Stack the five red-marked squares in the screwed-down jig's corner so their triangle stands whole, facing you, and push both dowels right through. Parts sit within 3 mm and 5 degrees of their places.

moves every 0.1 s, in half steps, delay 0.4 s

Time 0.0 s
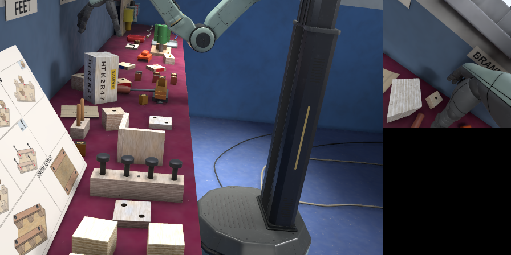C521 R422561637500600500400500498115t519487648i527625649m505626650r484626645e516560654

hold
R502504506500498500500t500503501i500496501m500496500r500496500
R508510518500492500500t500507501i500493501m500493500r500493500
R518524536500484500500t500510501i500491500m500490500r500490500
R525538558500474500500t500511500i500491500m500490500r500490500
R531548574500468500500t500510500i500491500m500490500r500490500
R535554580500466500500t500505500i500497500m500498500r500494500
R537556582498464500500t500501500m500499500r500499500
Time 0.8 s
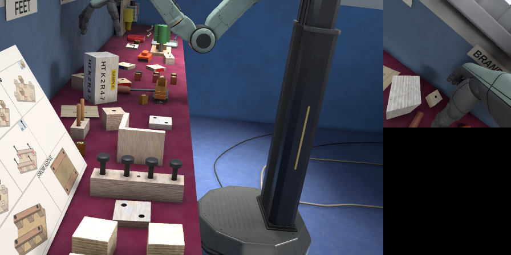C521 R425565643500600500401500489101t520496649i527615650m505617650r484617645e518562658

R537556582498462498500t500501500i500498500m500498500r500499500
R533562572500468498500t500507500i500496500
R523572556500476500500t500501500i500499500m500499500
R514580534500486500500t500502500i500499500m500499500
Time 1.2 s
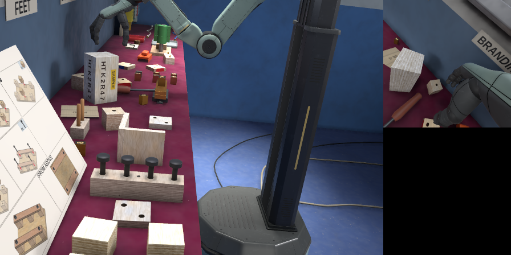C521 R432575659499600500406499466089t520503649i527610650m505612650r484610645e528569669

R508582514t500497500i500501500
R502572502t500498500
R500558500502500500500
R500536500
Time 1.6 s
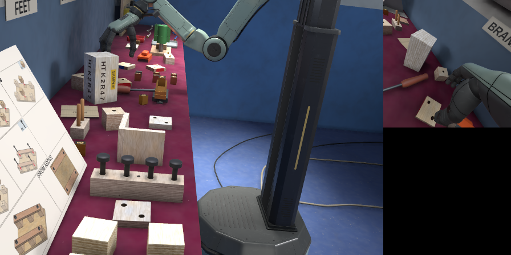C521 R437591672500600499415499448084t520506649i527608650m505609650r484609645e536572675

R500516500
R500504500
hold
hold
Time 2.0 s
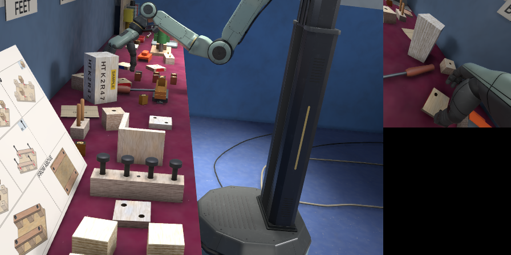C521 R437604672500600500415500448085t519504649i527608650m505609650r484609645e540574675

R502512502
R504524504500498500500
R504536506
R502544506
R502538502
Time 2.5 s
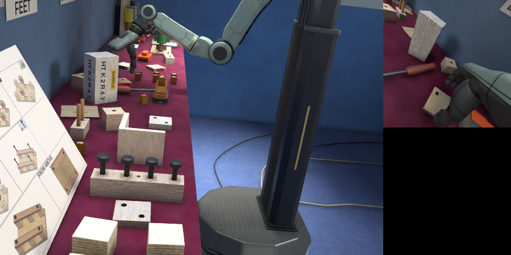C521 R437605672500600500415500448085t519504649i527608650m505609650r484609645e541574674

R502524500
R500510500
hold
R500500500
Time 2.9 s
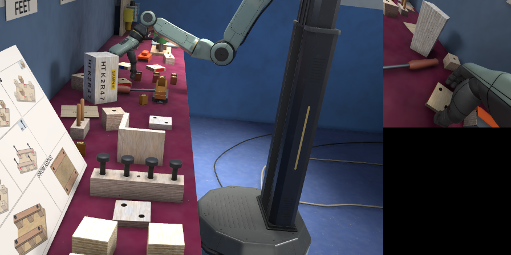C521 R438613673500600500415500447085t519504649i527608650m505608650r484609645e543575674

hold
Rt500501500i500499500m500498500r500498500
Rt500504500i500495500m500495500r500495500
Rt500508500i500492500m500492500r500492500
Rt500510500i500490500m500490500r500490500
Rt500509500i500496500m500495500r500495500
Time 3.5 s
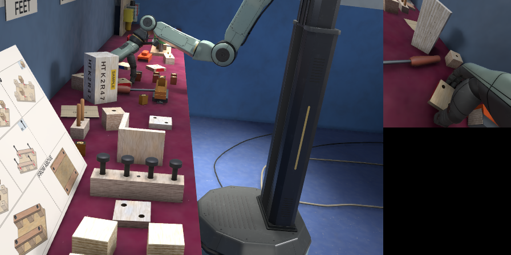C521 R438615673500600500415500447084t519505649i527608650m505607650r484608645e543575674

Rt500499500i500501500m500500499r500495500
Rt500507500i500497500m500499500r500499500
Rt500515499i500492500m500496500
R500498500t501521498i500489499m500494499r500497500
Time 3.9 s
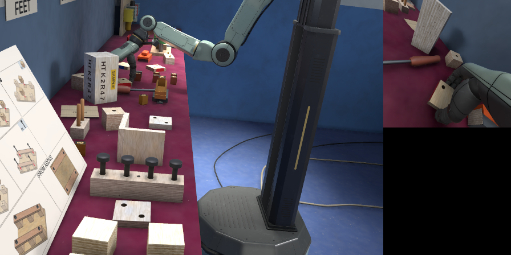C521 R438615673500600500415500447070t520511649i527600650m505600650r484599645e543575674

R500490500i500489499
R500478500t500521498i500487499m500492499
R500458500r500496500
R500438500
R500424500
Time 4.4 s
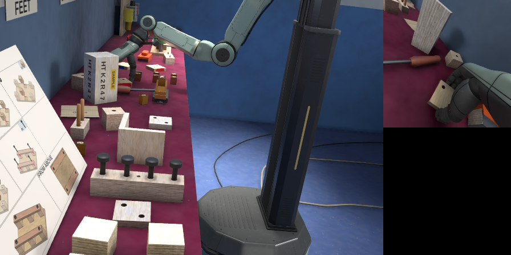C521 R438615673500600500415500447068t520512649i527599650m505599650r484599646e543575674

R500416500
R500420500
R500432500
R500448500
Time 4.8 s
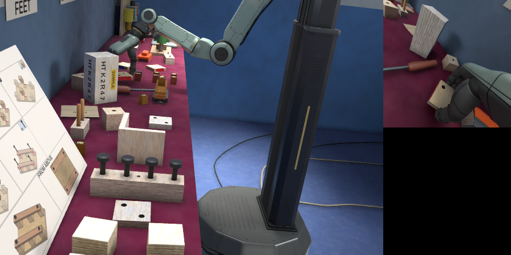C521 R438602673500600500415500447068t520512649i527599650m505599650r483598646e540574675

R500464500
R498480500
R500492500
hold
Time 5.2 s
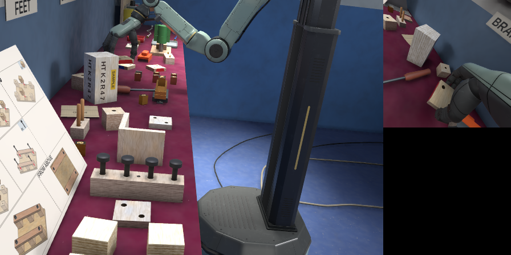C521 R438588673500600500415500447068t520512649i527599650m505599650r483598646e534571676

hold
hold
R510500492500498500500
R522500482500496500500
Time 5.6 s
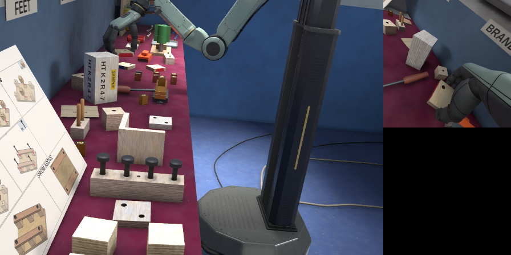C521 R438584673500600500415500447068t520512649i527599650m505599650r483598646e533571677

R542500466500492500500
R560498453500488500500
R573500443500486500500
R577500437500484500500
R579500433498482498500
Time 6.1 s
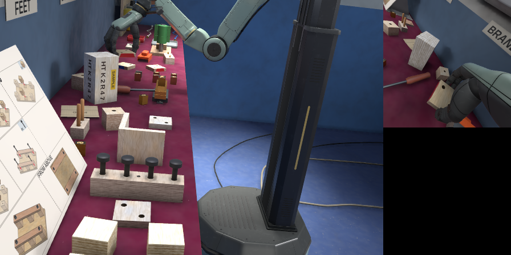C521 R443584669500600500417500444068t520512649i527599650m505599650r483598646e537573675

R577500431498482498500t498521498r501496499
R575500429500482498500
R573500427500480498500
R567500421498476498500
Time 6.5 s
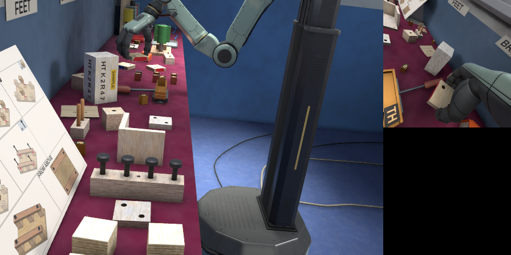C521 R460584655499600500424500434068t520512649i527599650m505599650r483598646e549577670

R559500417498474498500
R549500410498474498500
R541500404498474498500
R531500400498472500500
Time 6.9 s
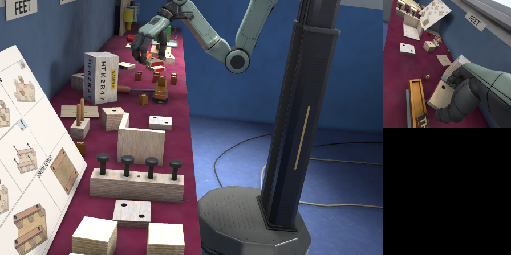C521 R476584639499600500436500423068t520512649i527599650m505599650r484598645e559580666

R523500398498472500500
R515500398498476500500
R509500396498478500500
R505498396498478500500
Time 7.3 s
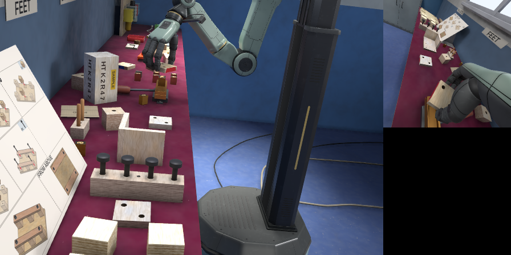C521 R485584621500600500450500413068t520512649i527599650m505599650r484598645e561580662

R503498394498480498500
R501498394498482500500
R499498396498482500500t500522498
R499498396498484500500
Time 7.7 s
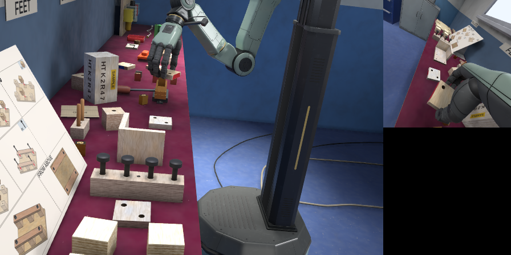C521 R488584598500600501467501406068t520512649i527599650m505599650r484598645e555579655

R499498394498486500500
R499500394498486500500
R497498394496486502500
R497498396496488502500
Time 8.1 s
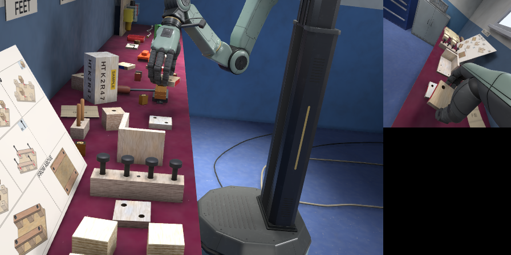C521 R489584575500600501481501402068t520512649i527599650m505599650r484598645e547574644

R497498396498488500500
R497498394498488500500
R499498394498490502500
R499498402498490502500
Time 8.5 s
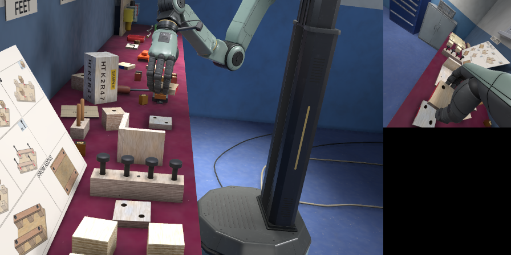C521 R489584552500600501492501400068t520512649i527599650m505599650r484598645e541568631

R499496412496490502500
R497496432496494502500
R498498452498496500500
R498498474
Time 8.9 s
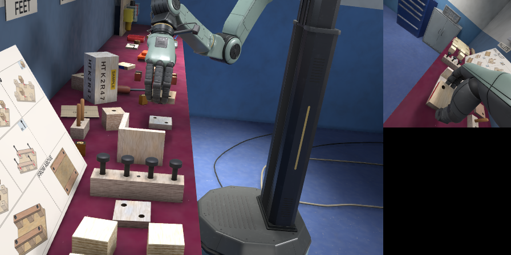C521 R489584529500600501500501400068t520512649i527599650m505599650r484598645e535558616

R498498490
R500498498
hold
hold
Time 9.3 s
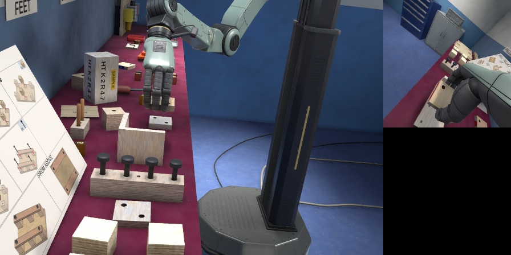C521 R488584516501600501505501400068t520512649i527599650m505599650r484598645e533551609

hold
R500514498
R500530498
R502556500
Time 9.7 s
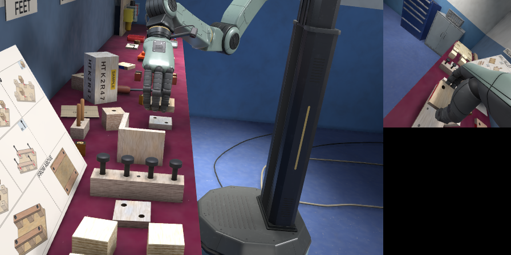C521 R488584515500600500505500400068t520512649i527599650m505599650r484598645e533552609

R502576500
R502584500498502502500
R500576500498502502500
R500560502t501522498r500497500
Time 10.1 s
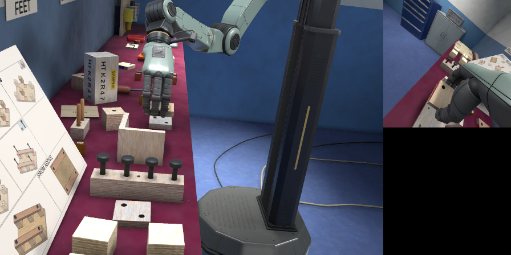C521 R489591515500600500505500400068t520512649i527599650m505599650r484598645e534553610

R498540500
R500526500
R500516500
R500506500
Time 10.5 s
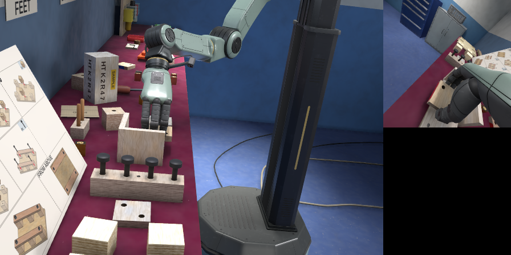C521 R489609515500600500505500400068t520512649i527599650m505599650r484598645e536555612

hold
hold
R500500500t500511499i500494499m500496499r500498500
Rt500501500i500499500m500499500r500499500
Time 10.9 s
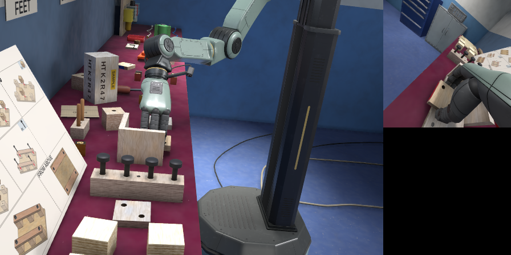C521 R489612514500600500505500400068t520512649i527599650m505599650r484598645e536555612

Rt500499500i500501500m500501500r500501500
hold
Rt500501500i500501500m500502500r500502500
Rt500499500i500501500r500502500
Rt500496500i500505500m500505500r500505500
Rt500493500i500508500m500507500r500508500
Rt499495500i500506500m500506500r500507500
Rt499498500
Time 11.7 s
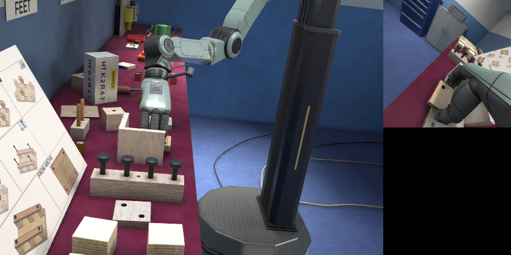C521 R489612514500600500505500400072t520509649i527601650m505601650r484600645e536555612

R500494500
R500482500
R500460500
R500434500
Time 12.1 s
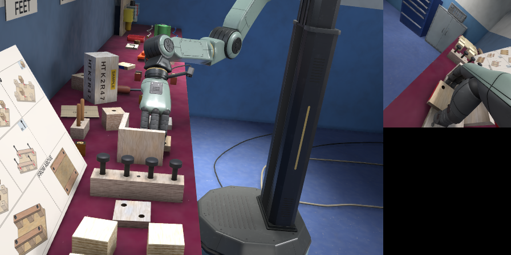C521 R489612514500600500505500400085t520504649i527608650m505608650r484608645e536555612

R500416502
R500408504
R500418516502504498500
R498440534502510498500
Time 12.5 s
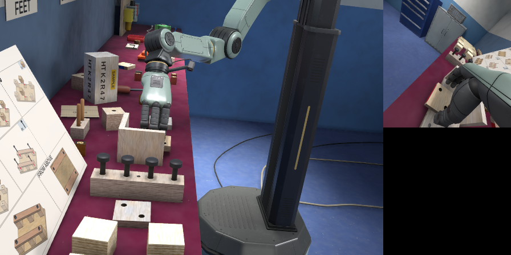C521 R489603514499600499505499400085t519504649i527608650m505608650r484608645e536555612

R495466560500516500500
R493488586500524500500
R493500600502530498500
R493502604502530498500
